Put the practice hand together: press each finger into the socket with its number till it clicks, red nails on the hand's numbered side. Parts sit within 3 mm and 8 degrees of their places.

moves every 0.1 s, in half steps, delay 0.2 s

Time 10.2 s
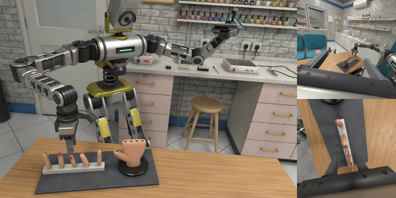C527 R439640409500600500516500401045e382582454 L581542507436507423423507564110e582591585

R497566500
R500564500500500500489
R500552500
R500536500
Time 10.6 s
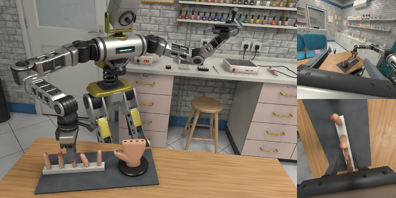C527 R438654409500600500516500401045e383585454 L581542507436507423423507564110e582591585

R500518500
hold
hold
R500500500500500500463
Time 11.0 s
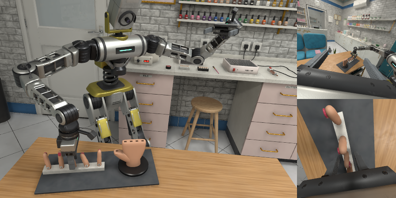C527 R438657409500600500516500401037e383587454 L581542507436507423423507564110e582591585

hold
hold
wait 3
R500480500
R500458500500502500500
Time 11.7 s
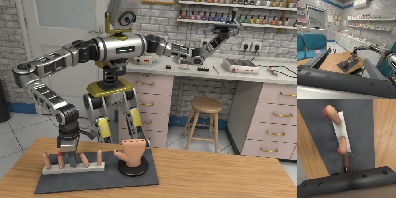C527 R438657409500600500516500401014e383587454 L581542507436507423423507564110e582591585

R500440500500514500500
R502436501500530500500
R510432501500556500500
R520434504500580500500
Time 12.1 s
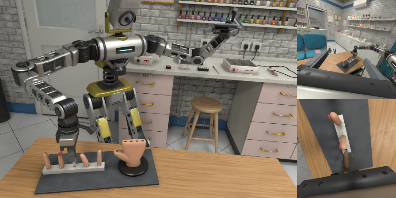C527 R438646409500600500505500400014e382584454 L581542507436507423423507564110e582591585

R540442506500592500500
R559452509500596500500e537488479
R573460510502598501500
R582466513500598500500
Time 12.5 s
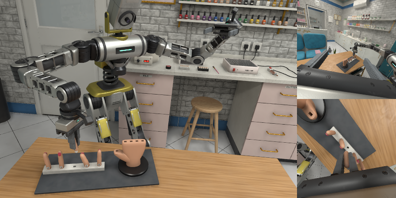C527 R444634410500600499451500413014e387581451 L581542507436507423423507564110e582591585

R586472514500598500500
R585476512500598500500
R585478512500598500500
R586480514498598499500
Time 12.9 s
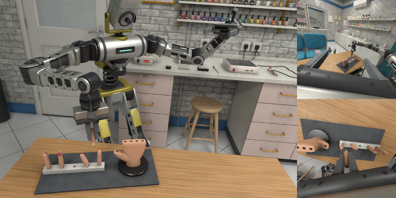C527 R462627413500600500405500468014e401581446 L581542507436507423423507564110e582591585

R586484514498598499500
R585486512500598500500
R585488512500598500500
R583488514500598500500
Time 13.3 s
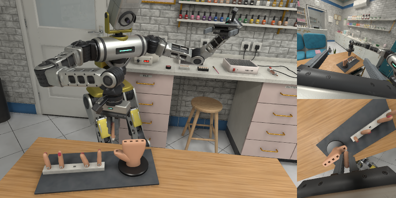C527 R481623416500600500408500540014e418580443 L581542507436507423423507564110e582592585

R576490513498596499500
R566490509498588499500
R547492507500566500500
R527494505500542500500
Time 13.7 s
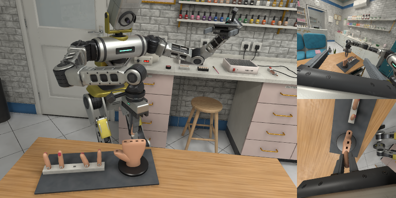C527 R498620418500600500458500591014e434579445 L581542507436507423423507564110e582592585

R511498502498520499500
hold
R500500500501500498500
hold
